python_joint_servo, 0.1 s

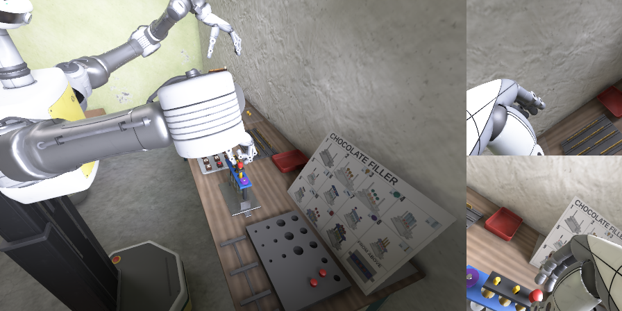R joints 98 53 -94 114 -119 72 -83, 580 -112 210, 0 -1 -100, 99 -13 0, 22, tips 15 31 134, 26 70 135, 7 70 135, -11 43 71. L joints 80 65 -42 112 73 -97 60, 656 251 472, 0 0 -100, -100 0 0, 104, tips 9 10 133, 25 -112 135, 6 -113 135, -11 -113 131. Torso joints 743. Base. Camera 371 -698 697, 24 76 -60, 94 -33 -4
right.servo_j([1.709, 0.932, -1.637, 1.992, -2.081, 1.261, -1.454])
right.gripper.move(0.022)
right.move_thumb(0.015, 0.031, 0.134)
right.move_index(0.026, 0.070, 0.135)
right.move_middle(0.007, 0.070, 0.135)
right.move_ring(-0.011, 0.043, 0.071)
left.servo_j([1.390, 1.141, -0.736, 1.963, 1.278, -1.694, 1.039])
left.gripper.move(0.104)
left.move_thumb(0.009, 0.010, 0.133)
left.move_index(0.025, -0.112, 0.135)
left.move_middle(0.006, -0.113, 0.135)
left.move_ring(-0.011, -0.113, 0.131)
torso.move(0.743)
base.move(0.000, 0.000, 0.000)

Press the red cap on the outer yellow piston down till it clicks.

right.servo_j([1.712, 0.938, -1.633, 1.992, -2.074, 1.257, -1.459])
right.move_middle(0.007, 0.069, 0.135)
right.move_ring(-0.011, 0.044, 0.071)
